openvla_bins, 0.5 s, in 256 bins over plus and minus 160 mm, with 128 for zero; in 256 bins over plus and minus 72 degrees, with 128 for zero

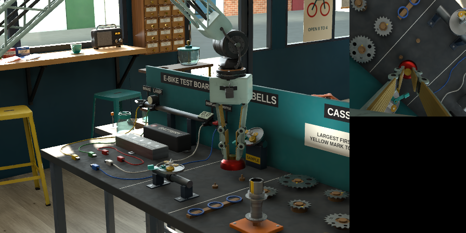R 181 109 1823, 4 97 24, -95 -3 30, 25. Camera 616, -3 -97 -23

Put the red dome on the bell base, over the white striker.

74 106 84 126 60 112 24
